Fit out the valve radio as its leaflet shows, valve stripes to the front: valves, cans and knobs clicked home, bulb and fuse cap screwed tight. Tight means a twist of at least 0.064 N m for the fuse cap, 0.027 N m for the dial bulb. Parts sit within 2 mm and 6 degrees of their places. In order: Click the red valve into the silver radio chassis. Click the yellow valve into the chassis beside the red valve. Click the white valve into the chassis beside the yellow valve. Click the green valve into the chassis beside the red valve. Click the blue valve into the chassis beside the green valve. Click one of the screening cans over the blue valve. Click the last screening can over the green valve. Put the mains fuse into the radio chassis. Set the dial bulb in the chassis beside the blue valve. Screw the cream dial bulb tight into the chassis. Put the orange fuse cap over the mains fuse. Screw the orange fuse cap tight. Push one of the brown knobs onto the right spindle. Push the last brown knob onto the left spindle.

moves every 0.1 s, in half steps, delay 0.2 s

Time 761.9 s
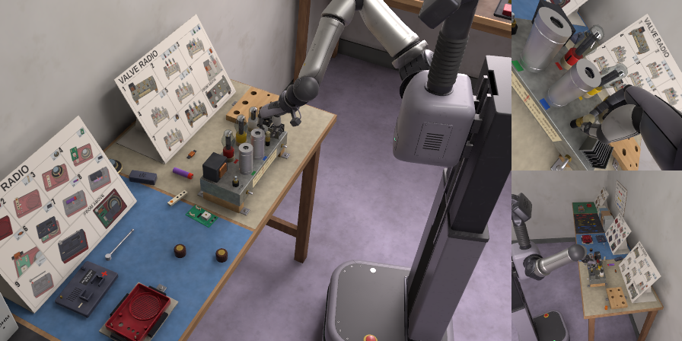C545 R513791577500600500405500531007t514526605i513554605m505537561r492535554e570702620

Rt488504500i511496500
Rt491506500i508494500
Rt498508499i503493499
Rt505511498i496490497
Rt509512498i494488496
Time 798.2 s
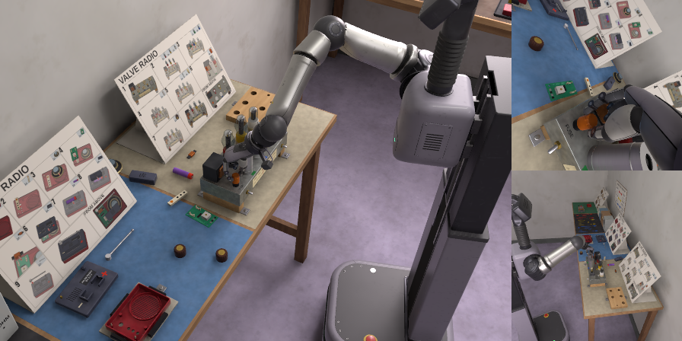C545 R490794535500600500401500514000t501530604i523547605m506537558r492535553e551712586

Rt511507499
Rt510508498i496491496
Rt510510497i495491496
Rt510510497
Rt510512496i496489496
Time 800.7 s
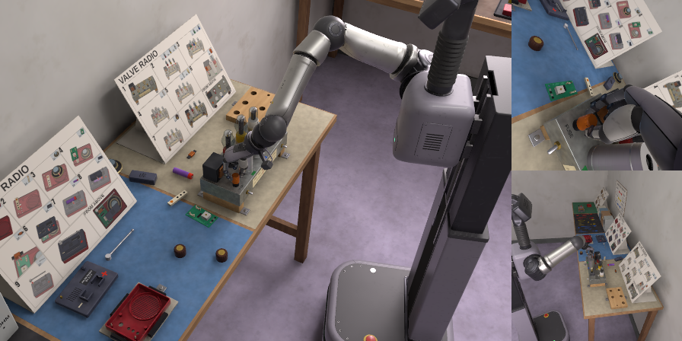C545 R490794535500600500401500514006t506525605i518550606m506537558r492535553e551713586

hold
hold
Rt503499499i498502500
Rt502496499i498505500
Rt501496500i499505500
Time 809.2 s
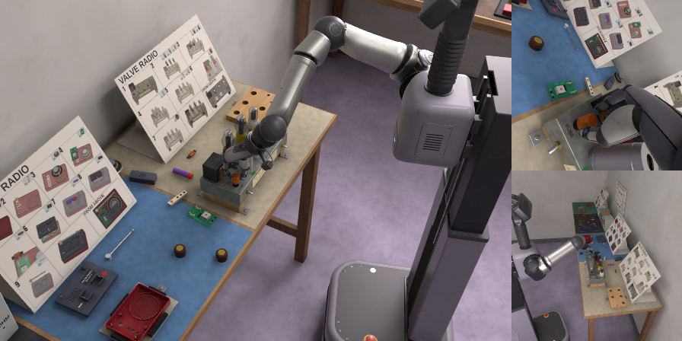C545 R490794535500600500401500514013t513521605i513556606m506537558r492535553e551713586

Rt487506500i512494500
Rt492507500i507493500
Rt501509500i500491499
Rt507512499i494488497
Rt510512498i493488496
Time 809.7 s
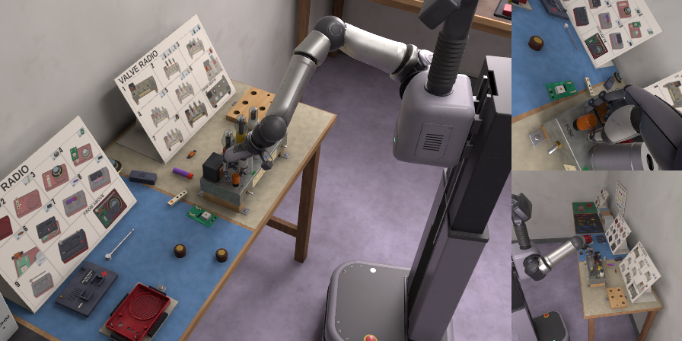C545 R490794535500600500401500514003t500527604i525549605m506537558r492535553e551713586

Rt511507499i495491497
Ri495492497
hold
Rt511508498i495491496
Rt511509497i495491496
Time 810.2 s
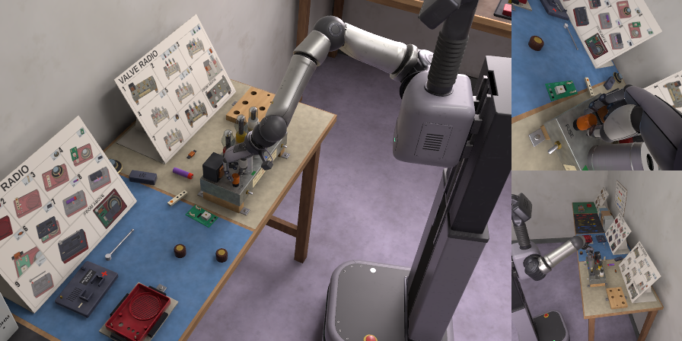C545 R490794535500600500401500513002t503528605i521549606m506537558r492535553e551713586

R502500500t512510497
Rt513511497i496490496
Rt513511497
hold
Rt509509497i499492497
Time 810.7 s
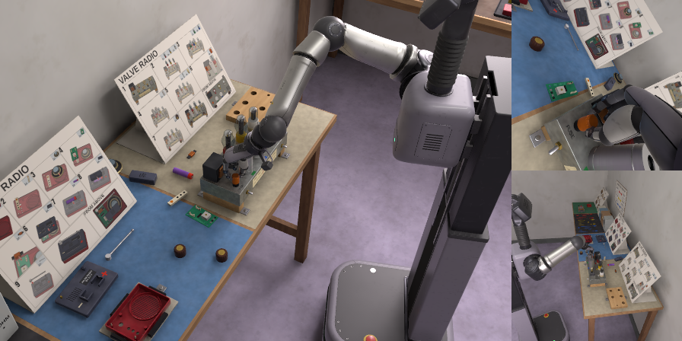C545 R490794534500600500401500513005t504526604i516551606m506537558r492535553e551713586

Rt508501499i498500499
Rt509495500i498506500
Rt507495501
hold
hold
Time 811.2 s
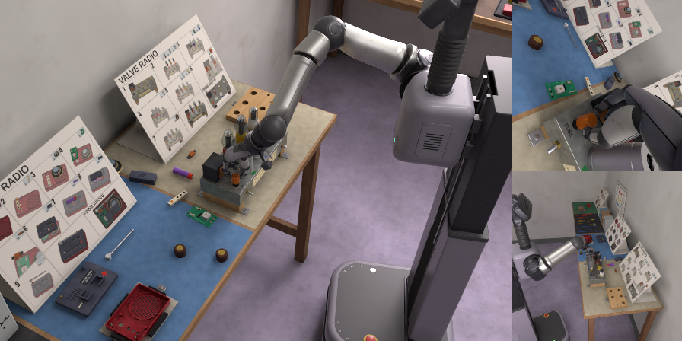C545 R490794535500600500401500513012t512522604i513555606m506537558r492535553e551713586

Rt499499500
Rt500501500
Ri500501500m500500502r500500501
Rm500499503r500499503
Rm500499503
Rt500495500i500505500m500499503
hold
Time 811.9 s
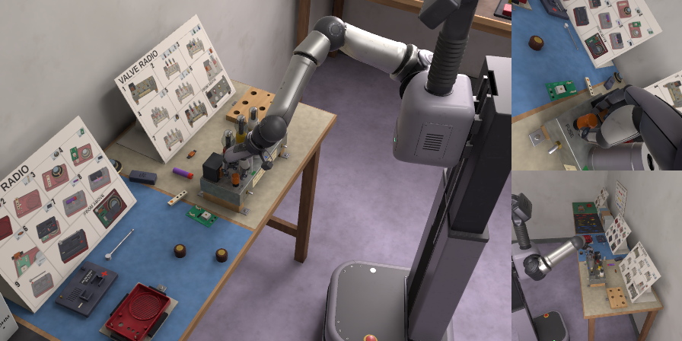C545 R490794535500600500401500514014t513521605i513558606m506537560r492534554e551713586

hold
hold
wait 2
R502488498
R502468498
R502446498
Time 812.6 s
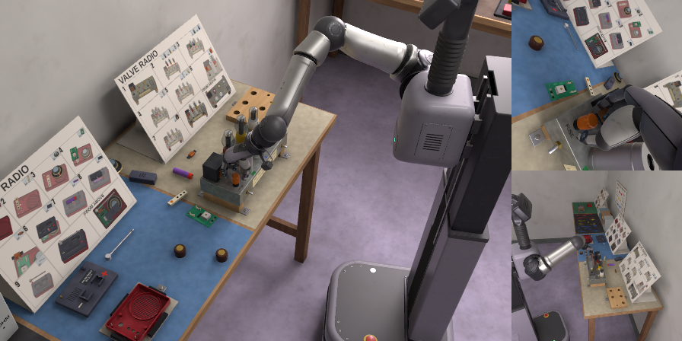C545 R490794535500600500401500514020t513516604i513562606m506536562r492534555e551713586

R500434500e514472514
R502438500
R502456498
hold
hold
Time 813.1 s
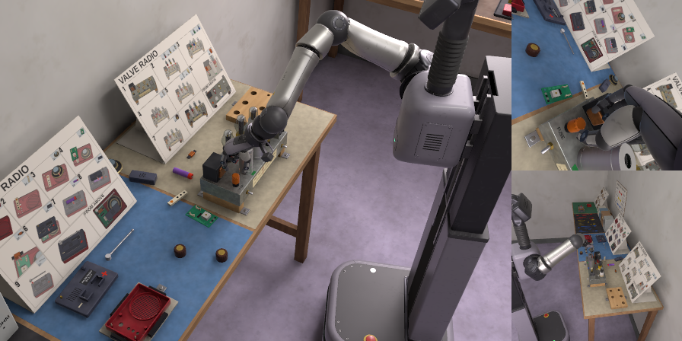C545 R490785535500600500401500514020t513516605i513562606m506536562r492534555e553708588

hold
hold
R500498500
B499504500
B498513500
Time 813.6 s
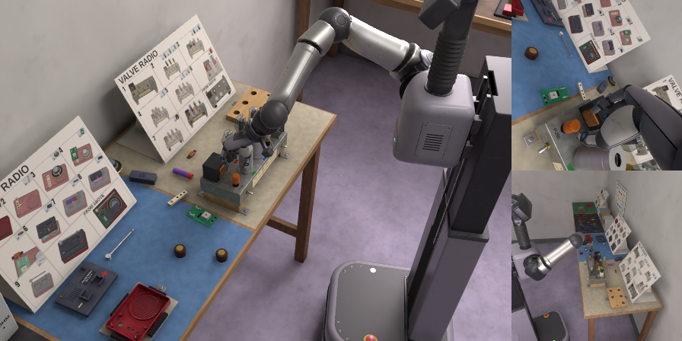C545 R490783534500600500401500514020t513516605i513562606m506536562r492534555e554707588

B496524500
B495535500
B493544500
B492553500
B491559500
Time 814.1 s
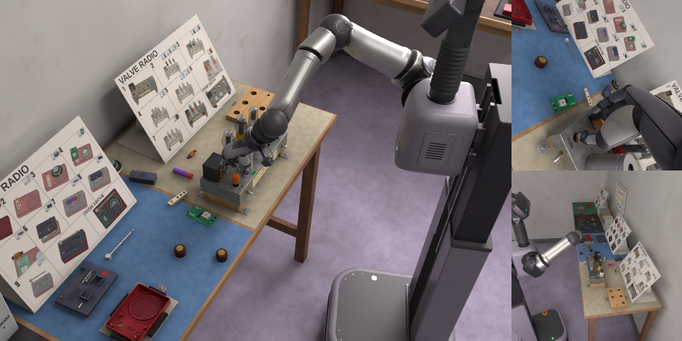C545 R490783521500600500401500514020t513516605i513562606m506536562r492534555e554708574

B490565500
B489568500
B489570500
B490570500
B490568500
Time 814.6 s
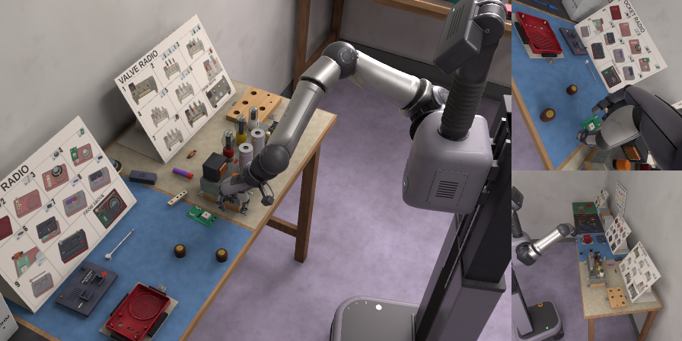C545 R490783487500600500401500514020t513516605i513562606m506536562r492534555e554707541

B490565500
B491559500
B492552500
B493543500
B494534500
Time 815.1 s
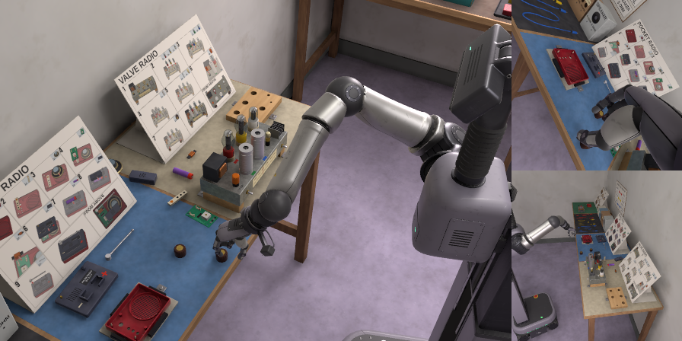C545 R490783457500600500401500514020t513516605i513562606m506536562r492534555e553707514

B496523500
B498512500
hold
hold
hold
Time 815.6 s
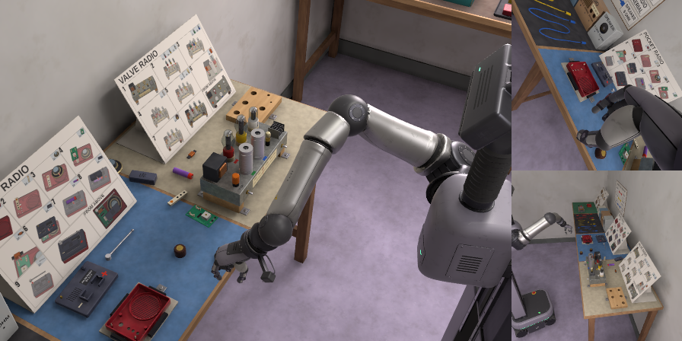C545 R490783443500600500401500514020t513516605i513562606m506536562r492534555e553707498

hold
hold
hold
Rt500497501i501505501m499500505
Rt500488501i502514501m499503519
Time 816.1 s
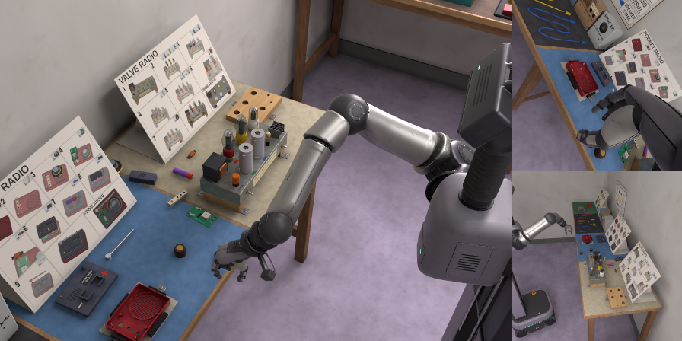C545 R490783444500600500401500514020t513516605i513562606m506536562r492534555e553707498

Rt500480500i504519500m499522536
Rt500478498i505518498m500549536
Rt500484497i505514497m500550522
Rm501530506
Ri502504499m501513499
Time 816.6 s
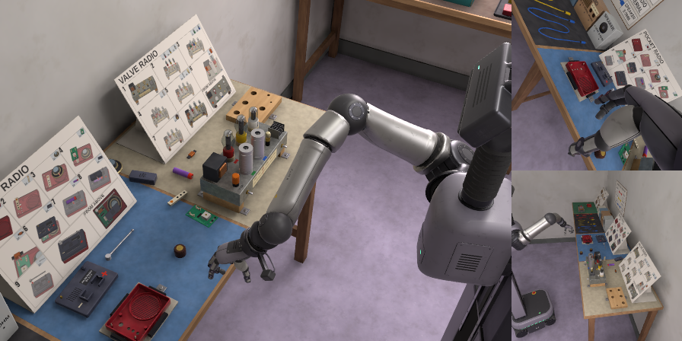C545 R490783444500600500401500514068t513495605i517583606m504567604r492534555e553707498

hold
Rt500499500m501503500
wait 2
R500500502t500502501i500498501m500499500
R498508520494496499500t500515502i500488501m500490500
R493518545488490499500t500516501i500486501m500488500
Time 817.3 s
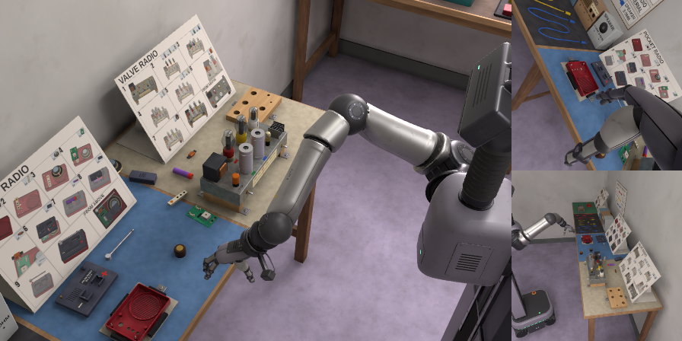C545 R490783444500600500401500514080t512489603i520589604m506590605r492534555e553707498

R489532577478482499500i500488500m500488500
R483544605470476498500t500501500i500501500m500498500
R481552625464472498500t500508500i500495500m500493500r500500498e527556640
R480558635462468497500t500501500i500498500m500497500r499500500e535574641
R479560639460468497500r500500501e540594634
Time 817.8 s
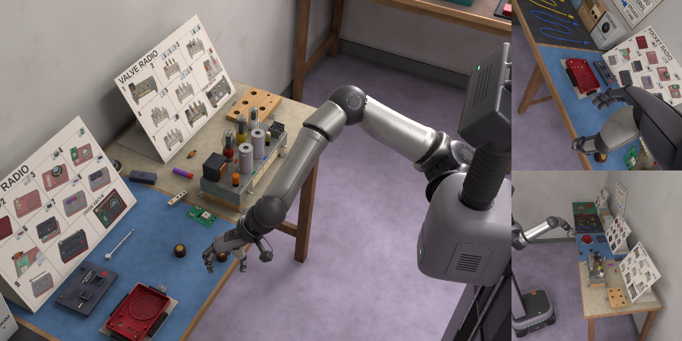C545 R487789458502599486400502502059t512504605i520576606m506577605r492534555e555712514

R475560638460468497500r500500501e546624622
R474558636462470499500e548650604
R476558632464470500500
R482556619468474500500
R487552595474478501500
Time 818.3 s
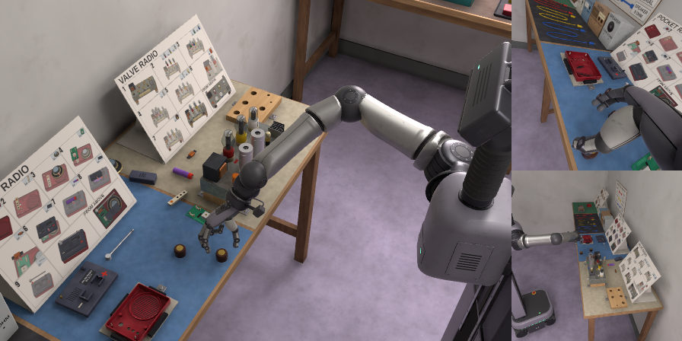C545 R482800482511592462402504481056t512505604i520573606m506574605r492534556e563735537

R495546556482484502500
R501538522490490503500
R504526500
hold
hold
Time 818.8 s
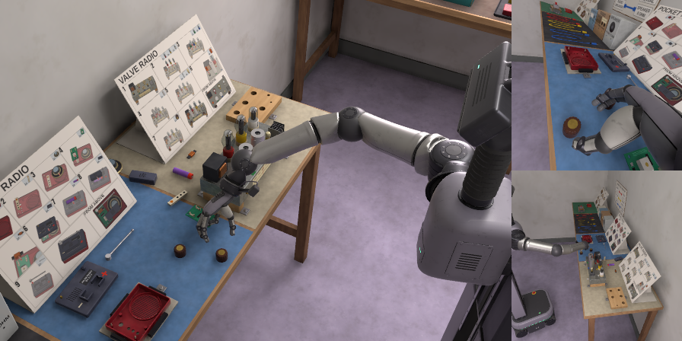C545 R481808494515587453404501471056t512505604i520573606m506574605r492534556e565749538

hold
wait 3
R503514488t500505500i500496500m500495500
R505532478
R508544471t500505500i500496500m500495500
R508546471t500505500i500495500m500495500
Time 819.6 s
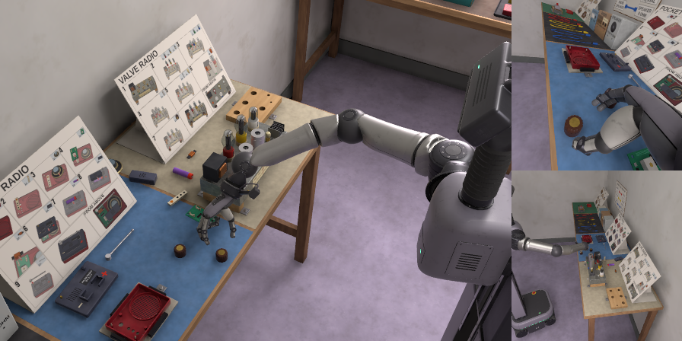C545 R481810493515587452405500470051t513507604i520571606m506572605r492534556e565751538

R507538475t500504500m500495500
R506530481t500504500i500495500m500495500
R504518486t500504500i500495500m500495500
Rt500504500i500494500m500495500
Rt500504500i500494500m500495500
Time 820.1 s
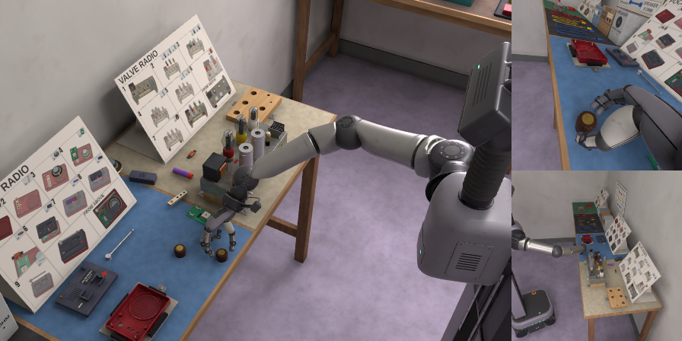C545 R482818489515587452405500470039t513513604i520566606m506565605r492534556e564754536

Rt500504500i500494500m500495500
Rt500504500i500494500m500495500
Rt500500499i500499500m500499500
Rt501512497i499494498m500495498r500500499
R502496498t502524493i498489496m499490496r500500497
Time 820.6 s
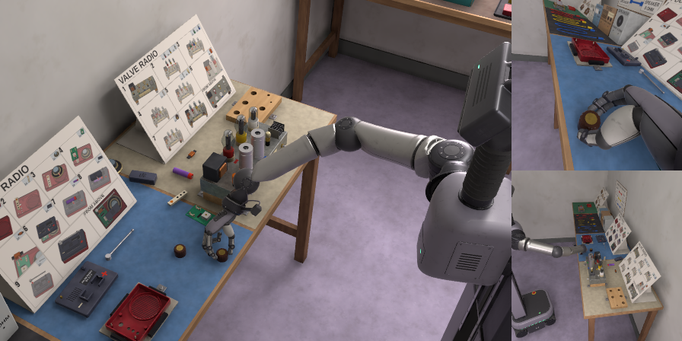C545 R482819488515587452405500470028t513517605i520557606m506558606r492534556e564755535

R502476498t503531489i498485495m499486494
R502452500502500502500
R509430509511494507500t503530489i498484495m500486494r500500498e515454528
R520420520522486515500r500500498e527442540
R536428539532480520500r500500498
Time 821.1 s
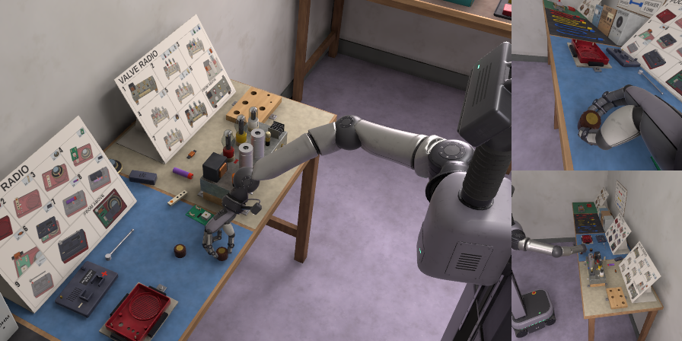C545 R482817488515587452405500470024t513520604i520557605m505557605r492534553e564753536

R550446556537478525500
R558468567539478525500r500500498
R564484574541478525500
R565494576541478525500
R567500579541476525500t502530489r500501498
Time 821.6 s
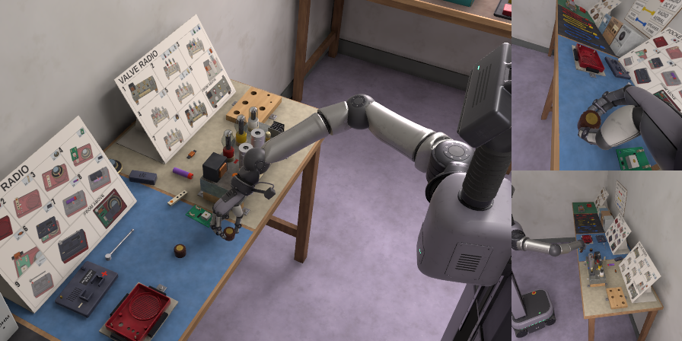C545 R488805497507595471409495460024t513520604i520556605m506557605r492534550e572742545

R567502579541476525500e581488544
R567502579541476525500e584496540
R565502578541478525500e588502537
R565504578541478525500r500501499
R567504579541478525500
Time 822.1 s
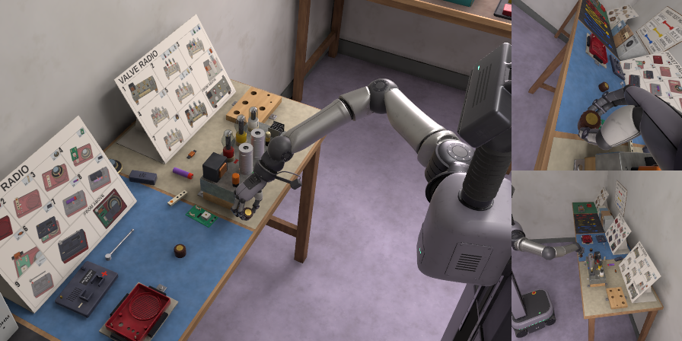C545 R501805515490600500418492443024t512520604i520556605m506557605r492535548e590738556

R567504579541476525500
R567504579541476525500
R565504580541478525500
R567506581541478525500
R567506581541478525500
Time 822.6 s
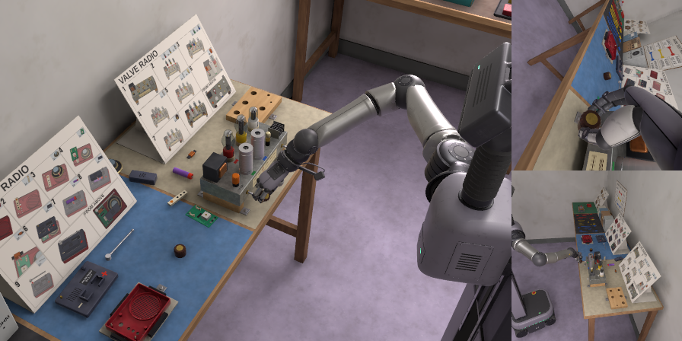C545 R512806530473594522428496431024t512520604i520556605m506557605r492536547e605739560

R567508581541478525500
R567508581541478525500
R565508582541478525500
R565508580539476525500
R563508580539478525500
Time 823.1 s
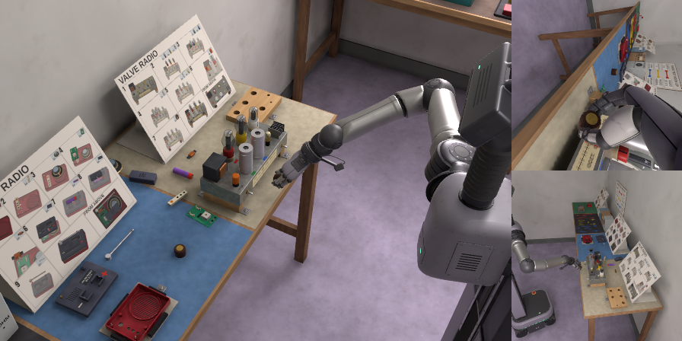C545 R524807546454579540439504421024t512520604i520556605m506557605r492536547e624743560

R563506582540480523500
R562506586542480523500
R558506588541480525500
R533506577536480522500
R503506563528482519500
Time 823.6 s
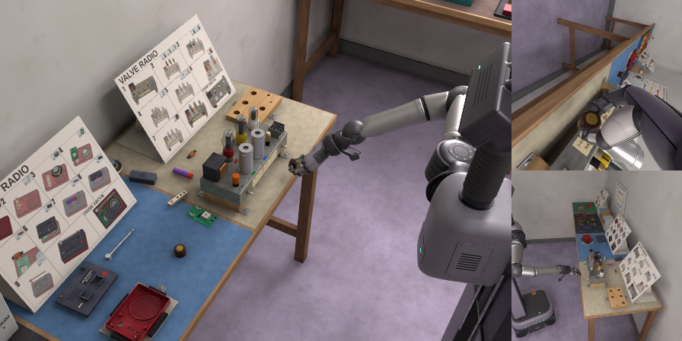C545 R536808565435556551450518415024t512520604i520556605m506557605r492536547e644749554

R478504546519488512500
R468504534
R473500521
hold
hold
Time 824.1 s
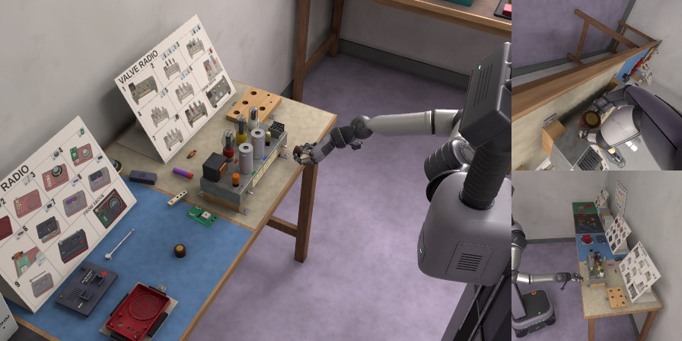C545 R536808576425541552455525414024t512520604i520556605m506557605r492536547e644759551

hold
hold
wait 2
R496498498
hold
hold
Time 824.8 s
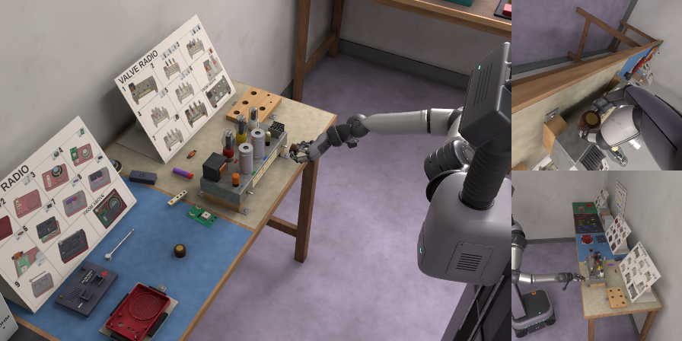C545 R535808577425541552455526415024t512520604i520556605m506557605r492536547e643759552

hold
hold
R496500500
R488500501
R481500504
R477500507
